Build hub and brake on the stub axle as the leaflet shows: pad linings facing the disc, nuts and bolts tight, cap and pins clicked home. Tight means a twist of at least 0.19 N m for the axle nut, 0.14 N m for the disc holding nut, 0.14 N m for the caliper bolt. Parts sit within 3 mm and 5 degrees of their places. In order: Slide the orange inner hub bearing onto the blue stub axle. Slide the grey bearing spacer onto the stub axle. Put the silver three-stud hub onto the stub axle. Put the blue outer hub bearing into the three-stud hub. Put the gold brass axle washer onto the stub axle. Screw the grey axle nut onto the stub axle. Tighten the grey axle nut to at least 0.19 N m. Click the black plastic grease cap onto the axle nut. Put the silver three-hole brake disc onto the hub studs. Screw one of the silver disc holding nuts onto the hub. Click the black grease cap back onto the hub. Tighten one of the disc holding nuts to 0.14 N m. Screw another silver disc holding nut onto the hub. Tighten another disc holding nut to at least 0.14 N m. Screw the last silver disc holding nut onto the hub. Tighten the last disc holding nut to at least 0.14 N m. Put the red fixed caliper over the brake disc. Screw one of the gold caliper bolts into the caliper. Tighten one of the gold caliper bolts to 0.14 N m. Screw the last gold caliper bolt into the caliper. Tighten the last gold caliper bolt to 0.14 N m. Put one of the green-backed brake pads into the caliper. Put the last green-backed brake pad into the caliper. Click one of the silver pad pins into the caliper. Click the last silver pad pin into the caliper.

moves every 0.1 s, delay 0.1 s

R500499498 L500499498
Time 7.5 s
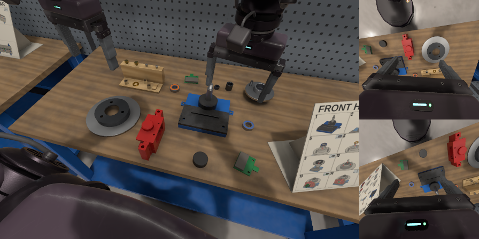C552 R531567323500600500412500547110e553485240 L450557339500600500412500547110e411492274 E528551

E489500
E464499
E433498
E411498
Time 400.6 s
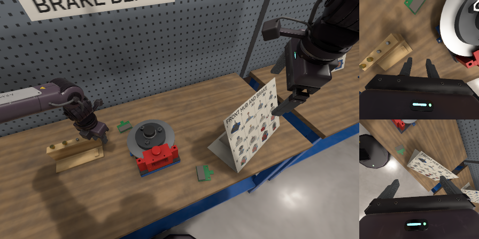C551 R559571328500596529520471594110e613510258 L408658350496599510597506478037e384555280 E500550

L439498505504475498500
L439498506505475499500
L441498506505476499500
L448500505504478498500
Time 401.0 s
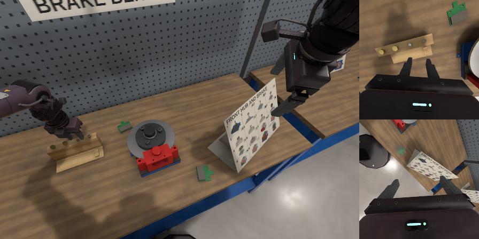C551 R559571328500596529520472594110e613510258 L380657353494599514598504517037e381557275 E500550

L457504503503482498500
L475510502502489499500
L490513500
L499508500501499501500
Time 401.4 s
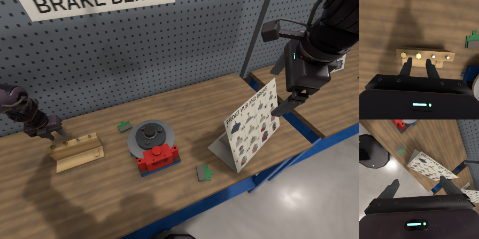C551 R559571328500596529520471594110e613510258 L365661355494599516592500539037e383560277 E500550

hold
hold
hold
L501499498
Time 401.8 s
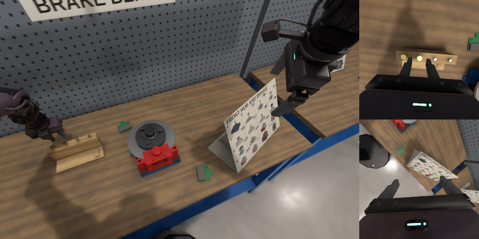C551 R559571328500596529520472594110e613510258 L364662355493598517592500539037e382561277 E500550

hold
L502499499
hold
hold
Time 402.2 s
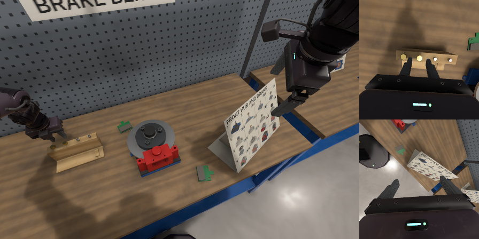C551 R559571328500596529520472594110e613510258 L364663355493598517592500539037e382561277 E500550

hold
L503505498500496500500
L503513498500493500500
L503519499500494500500
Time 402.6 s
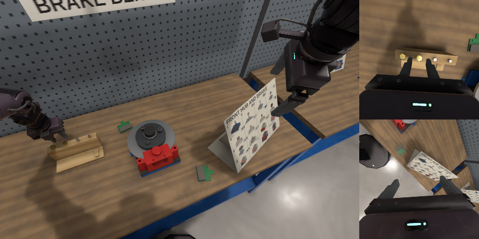C551 R559571328500596529520471594110e613510258 L365666355492598516590500544037e383562278 E500550

L502520499500497500500
L501517499500499500500
L502511499
L502504498
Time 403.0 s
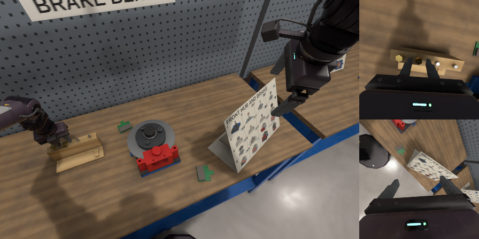C551 R559571328500596529520472594110e613510257 L365673354492598515588500547037e386567280 E500550

hold
hold
L501499499500500500463
hold
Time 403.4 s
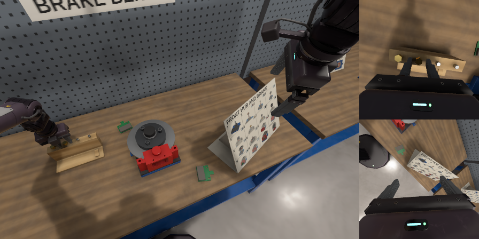C551 R559571328500596529520471594110e613510258 L365674355492598515588500547037e386567280 E500550

hold
hold
hold
hold
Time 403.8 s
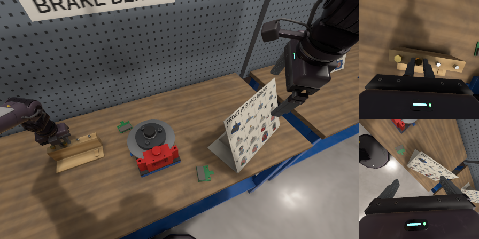C551 R559571328500596529520472594110e613510258 L365674355492598515588500547017e386567280 E500550

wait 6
L501497499
hold
hold
hold
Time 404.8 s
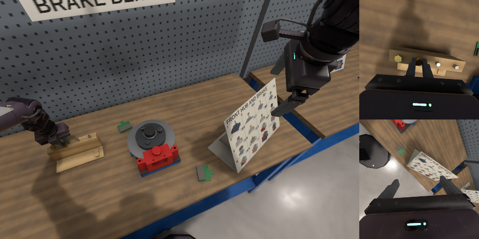C551 R559571328500596529520472594110e613510258 L365674355492598515588500547016e386567280 E500550

L501489498
L501479498
L501472498
L501469498
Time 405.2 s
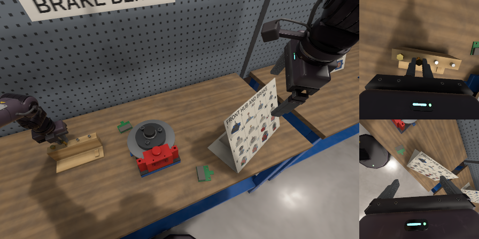C551 R559571328500596529520472594110e613510257 L365666355492598516588500547016e384563278 E500550

L501467498
L501467499e497484497
L501467499
L504466499
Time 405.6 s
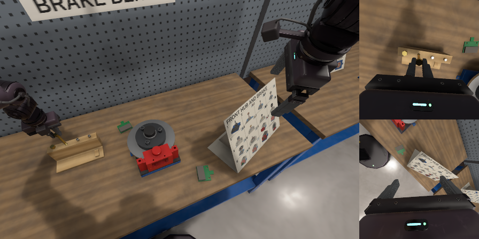C551 R559571328500596529520472594110e613510258 L365652355492598516589500547016e380556275 E500550

L520469498500498500500
L537473496500496500500
L551476495500495500500
L558478495499495500500
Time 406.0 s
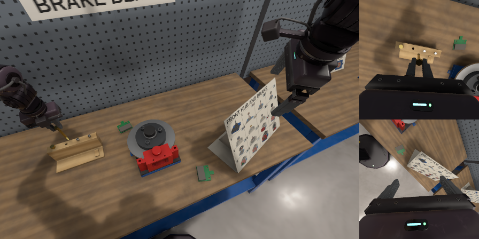C551 R559571328500596529520472594110e613510258 L379640354491598515586500551016e379552272 E500550

L561480496499494500500
L563484496500494500500e511494517
L563488496500494500500e514490520
L564490495500494499500e521483527
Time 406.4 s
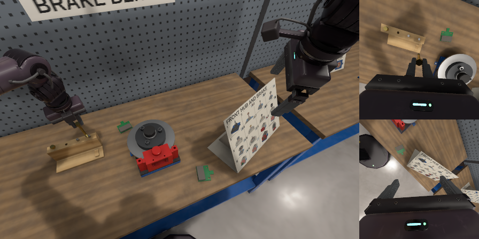C551 R559571328500596529520472594110e613510258 L406633352489598514581500559016e382549277 E500550

L564494494499494499500e526477529
L563496495500494500500e531480531
L563498495500494500500e535484531
L564500495500494499500e541483531
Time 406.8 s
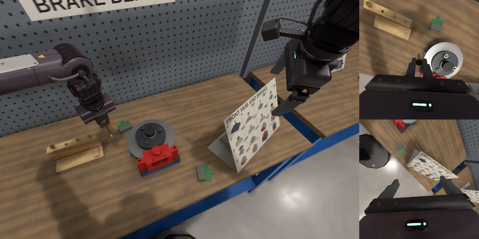C551 R559570328500596529520472594110e613509258 L434631350488598513575500566016e394540290 E500550

L563502495500494500500e544488530
L563503495500494500500e549491528
L563506494500494499500e551496525
L561508495500494500500e551505522
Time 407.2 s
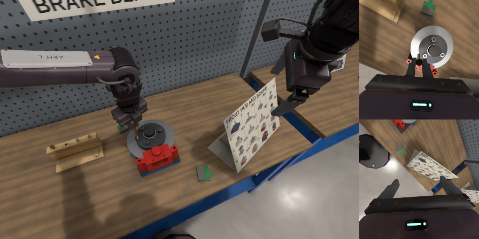C551 R559571328500596529520472594110e612509257 L462633348487598512569500572016e415535301 E500550

L561511495500494500500e557506519
L559513495500494500500e559505514
L552514495501495499500e549510509
L541515496501496499500
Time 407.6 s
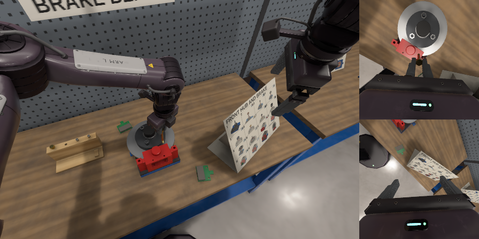C551 R558571328500596529520472594110e612510257 L487639347486598510562500578016e438539308 E500550

L523516497
L508515498
L500509499
hold
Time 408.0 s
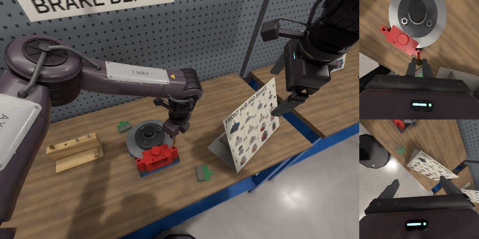C551 R558571328500596529520472594110e612509257 L494646346486598510561500579016e445544309 E500550

L499499499500500500500
hold
hold
hold
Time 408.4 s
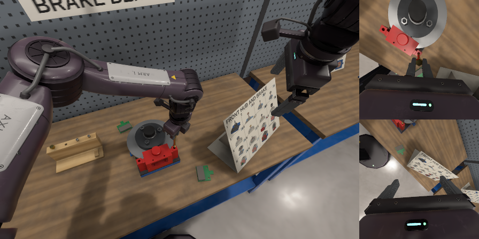C551 R558571328500596529520472594110e612510257 L494646346486598510561500579016e445544309 E500550

hold
L497500499
L495500499
hold
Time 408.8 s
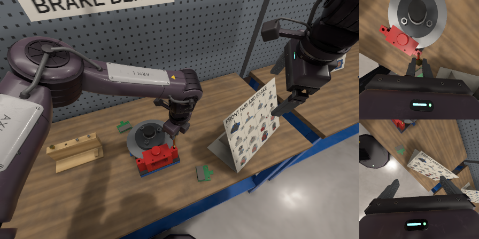C551 R558571328500596529520472594110e612509257 L493646347486598510561500579016e445544309 E500550

hold
hold
L499502499499500499500
L499505499499500497500
hold
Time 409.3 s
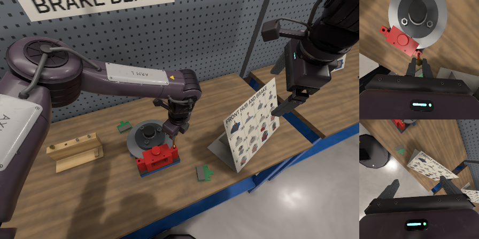C551 R558571328500596529520472594110e612510257 L493647347487599509561500579016e443545309 E500550

hold
hold
hold
hold
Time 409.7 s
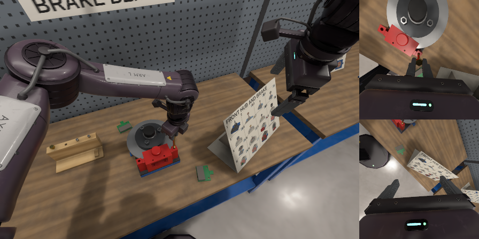C551 R558571328500596529520472594110e612510257 L493647347489599509561499579016e443545309 E500550

hold
L499499499
hold
hold
L500500498499500500500
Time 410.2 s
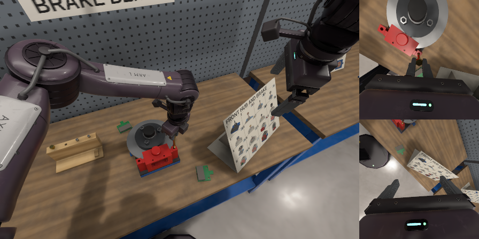C551 R558571328500596529520472594110e612510257 L493647347489599509561499579016e443545309 E500550

L499501498
L498502499
L498503499500500499500
L499503499
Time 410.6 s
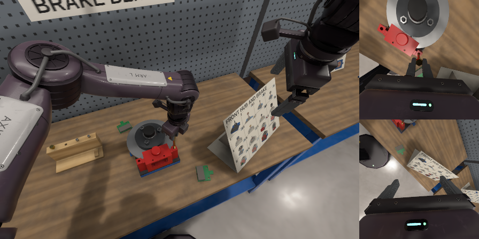C551 R558571328500596529520472594110e612510257 L493649347489599508561500579016e443546309 E500550

L499503499
L499504499
L499499499
hold
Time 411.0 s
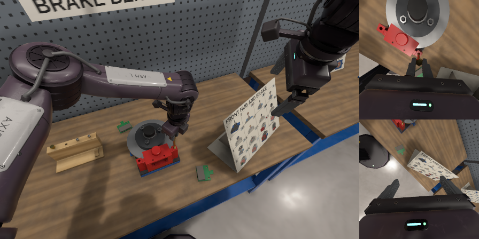C551 R558571328500596529520471594110e612510258 L494649347489599508561500579016e443546309 E500550

hold
hold
hold
hold
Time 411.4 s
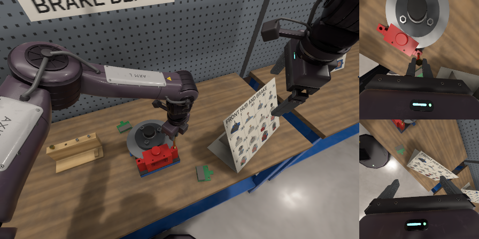C551 R558571328500596529520472594110e612509257 L494649347489599508561500579016e443546309 E500550

L499498498
L499496498500500499500
hold
hold
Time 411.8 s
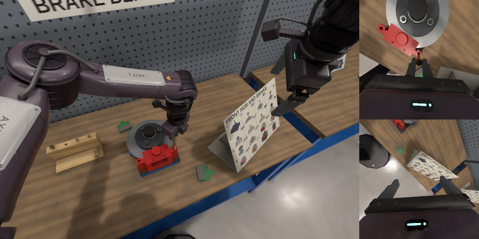C551 R558571328500596529520472594110e612510257 L493648347490599508561499579016e442545309 E500550

hold
L499500498
L499501498500500499500
L499502498
L498503499
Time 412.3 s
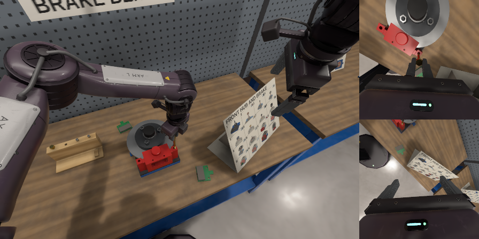C551 R558571328500596529520472594110e612510257 L494649346491599508561499579016e442546309 E500550

L498503499
L498505499
L499499499
hold
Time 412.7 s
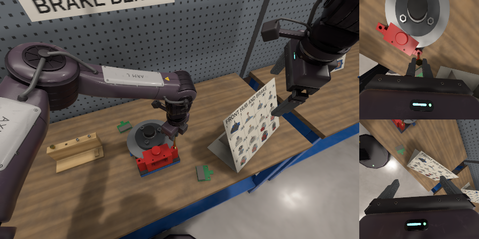C551 R558571328500596529520471594110e612510258 L494649347491599508561499579016e442546309 E500550

hold
hold
hold
hold
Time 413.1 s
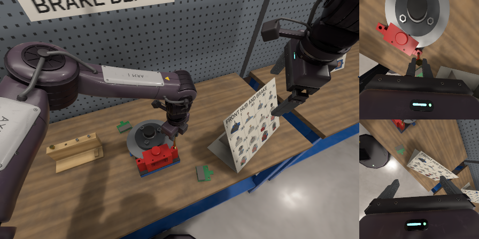C551 R558571328500596529520472594110e612510257 L494649346491599508561499579016e442546309 E500550

L498498498500500499500
L498496499500500498500
hold
hold
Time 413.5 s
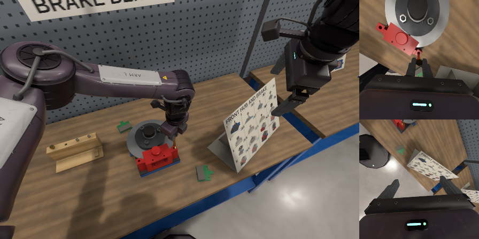C551 R558571328500596529520472594110e612510257 L493648347493599508561498579016e440545309 E500550

L499499498
hold
hold
L499500499499500500500
L499502499
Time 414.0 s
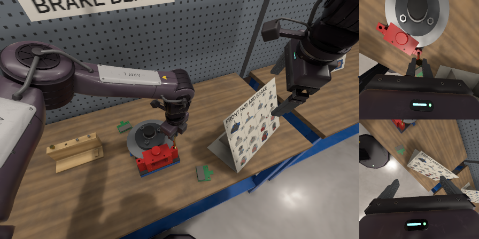C551 R558571328500596529520472594110e612510257 L493648346493599508561498579016e440546309 E500550

L499503498
L499503498
L499504499
L499505499
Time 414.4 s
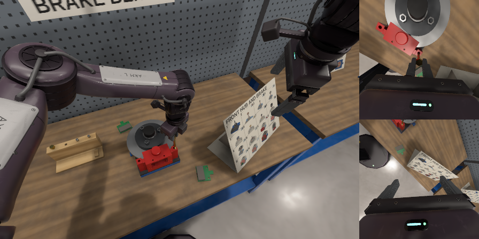C551 R558571328500596529520471594110e612510258 L494649347492599507561499579016e441546309 E500550

L499499499
hold
hold
hold
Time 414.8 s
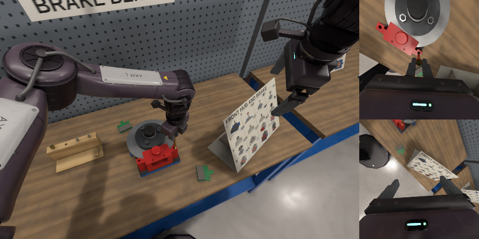C551 R558571328500596529520472594110e612510258 L494649347492599507561499579016e441546309 E500550

hold
hold
L499498498500500499500
L499496498
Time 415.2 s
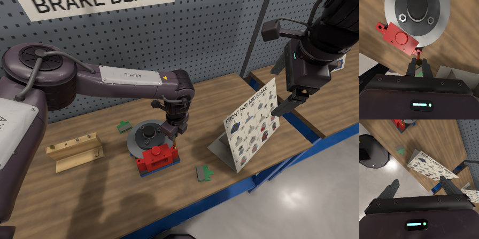C551 R558571328500596529520472594110e612510257 L494649347493599507561499579016e440546309 E500550

L498496499500500499500
hold
hold
hold
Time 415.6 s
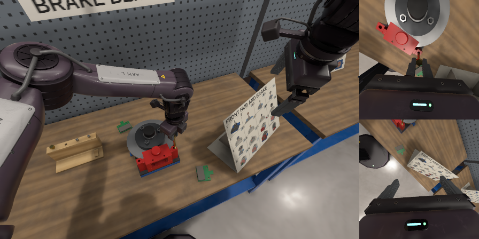C551 R558571328500596529520472594110e612510257 L493648346494600507561498579016e440546309 E500550

L500500498
L500501498499500500500
L499503499
L499503499
L499503499
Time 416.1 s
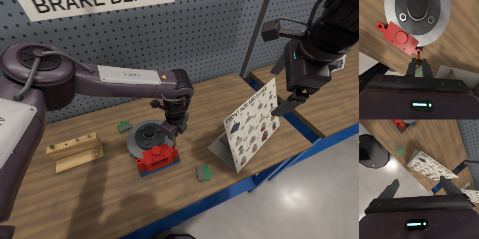C551 R558571328500596529520472594110e612510257 L494649346494600506561499579016e440546309 E500550

L499499499
hold
hold
hold
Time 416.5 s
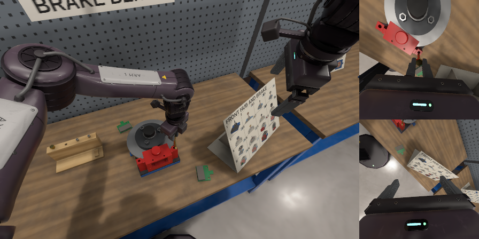C551 R558571328500596529520472594110e612510258 L494649347494600506561499579016e440546309 E500550

hold
hold
L498497498500500499500
L498496498500500498500
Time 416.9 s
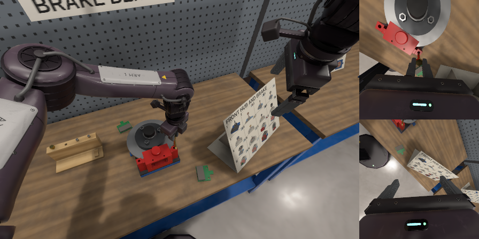C551 R558571328500596529520472594110e612510257 L494648346494600506561499579016e440546309 E500550

hold
hold
L499499499
hold
hold
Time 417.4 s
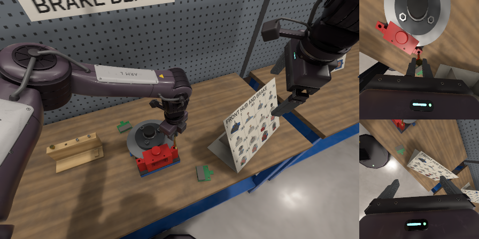C551 R558571328500596529520472594110e612510257 L494648346495600506561498579016e439546309 E500550

L499500499499500500500
L499502499
L499503499
L499503499
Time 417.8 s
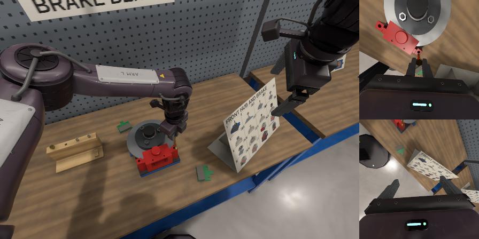C551 R558571328500596529520472594110e612510257 L494649347495600505561499579016e439547309 E500550

L499504499
L499499499
hold
hold
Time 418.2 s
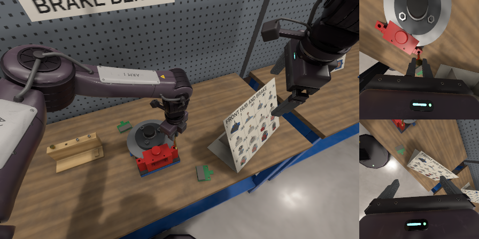C551 R558571328500596529520471594110e612510258 L494649347495600505561499579016e440547309 E500550

hold
hold
hold
hold
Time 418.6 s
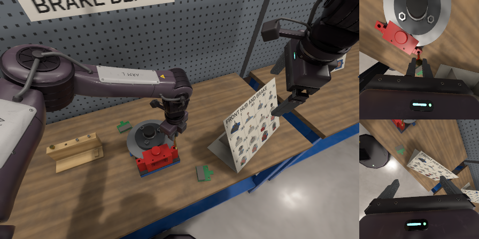C551 R558571328500596529520472594110e612510257 L494649347495600505561499579016e439547309 E500550

L499498498
L499496499501500502500
L498496499503500504500
L498497499504500505500
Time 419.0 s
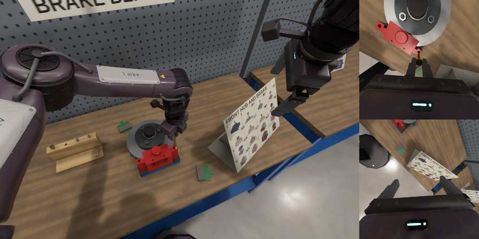C551 R558571328500596529520472594110e612510257 L494648347493600506561499579016e441546309 E500550

L499498498503500505500
L499499498503500504500
hold
L498499499
